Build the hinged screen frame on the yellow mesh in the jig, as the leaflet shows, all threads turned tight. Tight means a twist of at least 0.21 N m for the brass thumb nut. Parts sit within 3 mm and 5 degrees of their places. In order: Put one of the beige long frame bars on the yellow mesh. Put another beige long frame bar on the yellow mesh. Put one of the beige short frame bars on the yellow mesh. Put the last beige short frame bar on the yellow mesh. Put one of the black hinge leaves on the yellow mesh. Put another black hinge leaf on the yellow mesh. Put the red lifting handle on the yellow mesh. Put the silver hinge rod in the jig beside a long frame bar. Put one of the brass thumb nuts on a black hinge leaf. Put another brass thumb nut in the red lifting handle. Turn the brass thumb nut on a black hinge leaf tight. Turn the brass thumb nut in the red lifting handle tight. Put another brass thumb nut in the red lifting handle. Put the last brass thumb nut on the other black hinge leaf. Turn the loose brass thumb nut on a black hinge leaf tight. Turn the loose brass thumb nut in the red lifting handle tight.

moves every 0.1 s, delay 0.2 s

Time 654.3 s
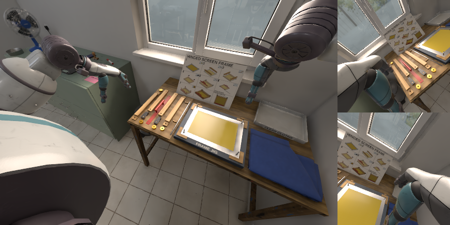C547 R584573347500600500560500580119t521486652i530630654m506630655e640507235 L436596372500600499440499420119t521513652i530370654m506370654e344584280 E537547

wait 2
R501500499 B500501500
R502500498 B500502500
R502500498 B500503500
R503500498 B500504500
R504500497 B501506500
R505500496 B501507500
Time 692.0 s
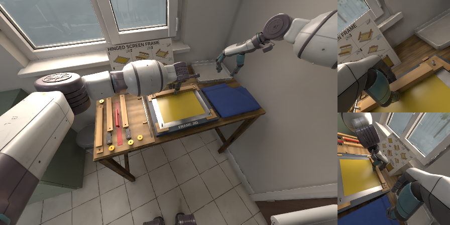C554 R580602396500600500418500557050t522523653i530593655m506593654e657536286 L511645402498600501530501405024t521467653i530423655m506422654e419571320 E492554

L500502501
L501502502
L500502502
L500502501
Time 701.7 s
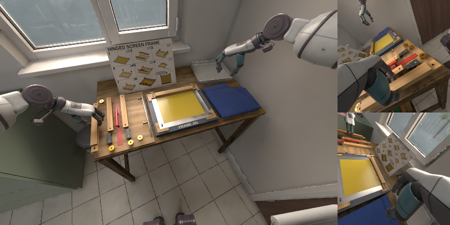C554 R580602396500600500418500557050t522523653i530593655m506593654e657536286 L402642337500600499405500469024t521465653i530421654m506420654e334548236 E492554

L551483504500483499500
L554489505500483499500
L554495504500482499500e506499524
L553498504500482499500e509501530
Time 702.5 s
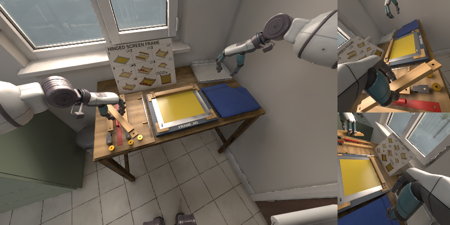C554 R580602396500600500418500557050t522523653i530593655m506593654e657536286 L441628340500600499433499425024t521465653i530421654m506420654e339546253 E492554

L555501504501481500500e528523548
L555501505500482500500e534524552
L555501505500482500500e540524554
L555501505500482500500e546524554
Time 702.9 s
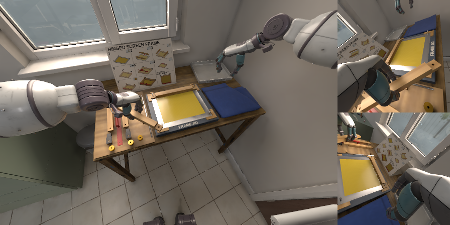C554 R580602396500600500418500557050t522523653i530593655m506593654e657536286 L461628342500600500453500412024t521465653i530421654m506420654e347553268 E492554

L555501505500482501500e552523554
L555501504500481501500e558523553
L555501504500481501500e563522550
L556502504500482501500e567521545
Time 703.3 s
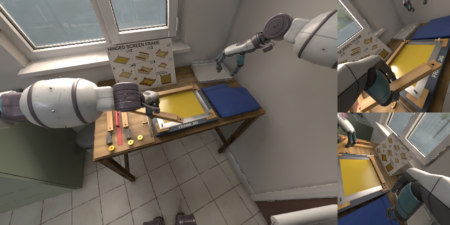C554 R580602396500600500418500557050t522523653i530593655m506593654e657536286 L484628344500600499477500403024t521465653i530421654m506420654e365562290 E492554

L555502505500482501500e571520540
L555502505500482501500e572518535
L551505504499483501500e569518528
L545507503499485501500e562516520
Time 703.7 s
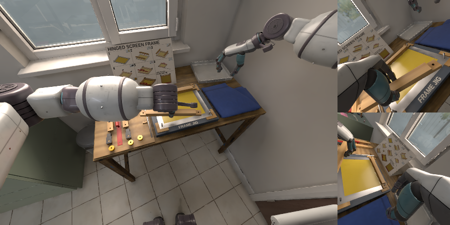C554 R580602396500600500418500557050t522523653i530593655m506593654e657536286 L507628346500600500504500400024t521465653i530421654m506420654e392571308 E492554

L532511502500488501500
L518513501501492501500
L507511500
L502504500500499500500
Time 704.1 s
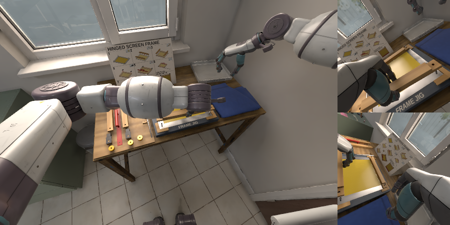C554 R580602396500600500418500557050t522523653i530593655m506593654e657536286 L525630348500600500526500403024t521465653i530421654m506420654e416577317 E492554

hold
hold
L499500498
L498500497
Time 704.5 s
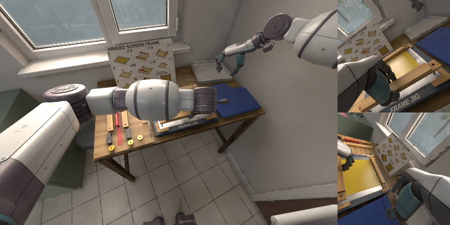C554 R580602396500600500418500557050t522523653i530593655m506593654e657536286 L527633348499600500529500404024t521465653i530421654m506420654e420580317 E492554

L498503498
L499506499
L500506500
hold
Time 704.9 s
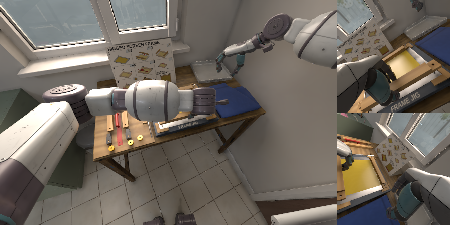C554 R580602396500600500418500557050t522523653i530593655m506593654e657536286 L527634347499600500529500404024t521465653i530421654m506420654e419580317 E492554

L500500500
hold
hold
hold
hold
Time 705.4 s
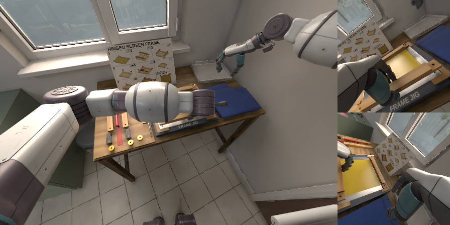C554 R580602396500600500418500557050t522523653i530593655m506593654e657536286 L527635347499600500529500404024t521465653i530421654m506420654e419581316 E492554

L500501500499500500500
L500503500
L500503501
hold
hold
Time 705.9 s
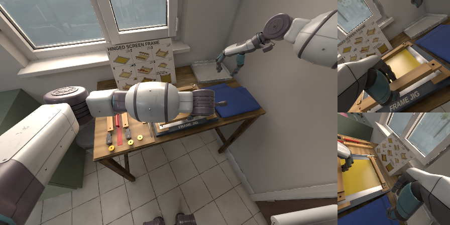C554 R580602396500600500418500557050t522523653i530593655m506593654e657536286 L527636347499600499529499404024t521465653i530421654m506420654e419581316 E492554

L500500500
L499500499
L499501499
L500501499
L501500499
L502500499
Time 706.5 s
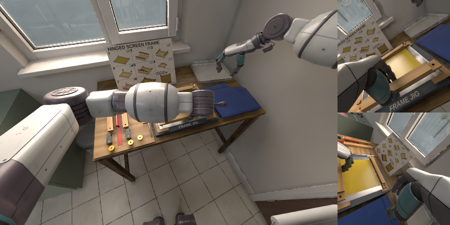C554 R580602396500600500418500557050t522523653i530593655m506593654e657536286 L526637347499600499529499404024t521465653i530421654m506420654e419582316 E492554

hold
L501500500
L501500501
L500500500
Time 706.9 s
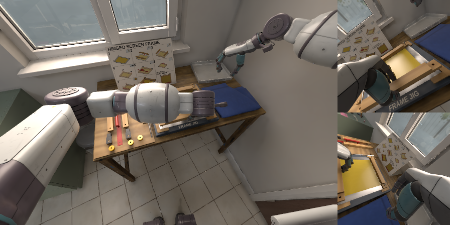C554 R580602396500600500418500557050t522523653i530593655m506593654e657536286 L527637347499600499529499404024t521465653i530421654m506420654e419582316 E492554

L499501499
hold
L500501500e500497501
L500501501
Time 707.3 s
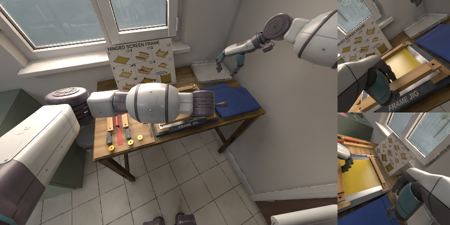C554 R580602396500600500418500557050t522523653i530593655m506593654e657536286 L527637347499600499529499404024t521465653i530421654m506420654e419582316 E492554

L500500502
L500501501
L500501500
L500503499
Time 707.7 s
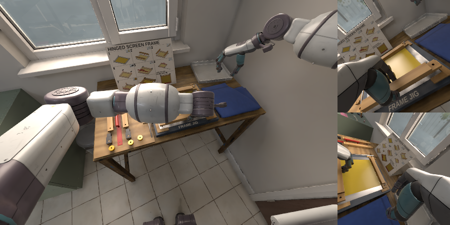C554 R580602396500600500418500557050t522523653i530593655m506593654e657536286 L527638347499600499529499404024t521465653i530421654m506420654e419582316 E492554

L500504499
L500505499
L500505500
L500505500
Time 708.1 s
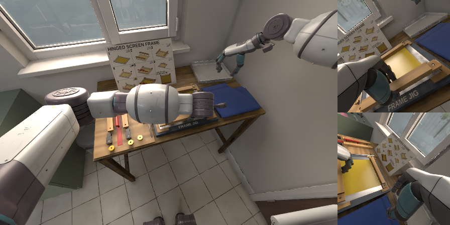C554 R580602396500600500418500557050t522523653i530593655m506593654e657536286 L527639347499600499529499404024t521465653i530421654m506420654e419583316 E492554

L499505500
L499506500
L500506501
L501505501
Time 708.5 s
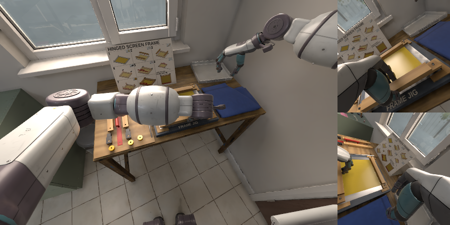C554 R580602396500600500418500557050t522523653i530593655m506593654e657536286 L527641347499600499529499404024t521465653i530421654m506420654e419584315 E492554

L501505501
L501504501
L501502501
L500501500
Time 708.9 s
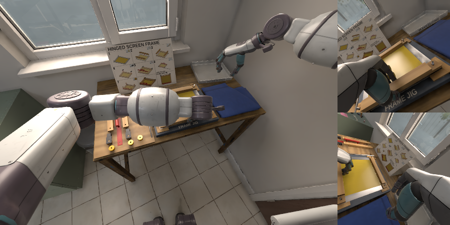C554 R580602396500600500418500557050t522523653i530593655m506593654e657536286 L527644347499600499529499404024t521465653i530421654m506420654e419585315 E492554

L498501499
L497501499e497497500
L497500499
L499500499
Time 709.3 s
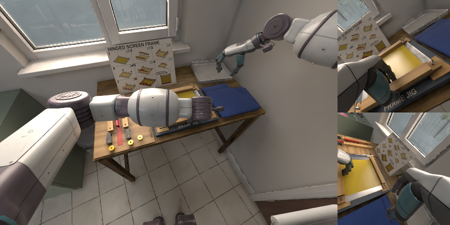C554 R580602396500600500418500557050t522523653i530593655m506593654e657536286 L527645347499600499529499404024t521465653i530421654m506420654e419585314 E492554

L501501499
L501502499
L501502499
hold
